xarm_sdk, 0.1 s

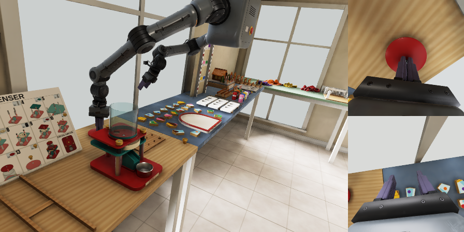R 486 95 198, 55 -3 -84, 1 -100 4, 57. L 449 500 37, 0 0 -100, 86 51 0, 6. Base. Camera -370 1253 550, 43 -83 -35, -86 -50 12
right.set_servo_cartesian([485.8, 95.0, 198.2, 177.2, -33.1, 2.3])
right.set_gripper_position(515)
left.set_servo_cartesian([448.6, 499.8, 37.1, -179.9, 0.0, 120.5])
left.set_gripper_position(57)
base.move(0.0, 0.0, 0.0)

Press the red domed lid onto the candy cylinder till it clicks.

right.set_servo_cartesian([485.8, 95.0, 198.3, 177.2, -33.0, 2.2])
left.set_servo_cartesian([448.5, 499.9, 45.1, -179.9, 0.0, 120.5])
left.set_gripper_position(3)
base.move(0.0, 0.1, 0.0)
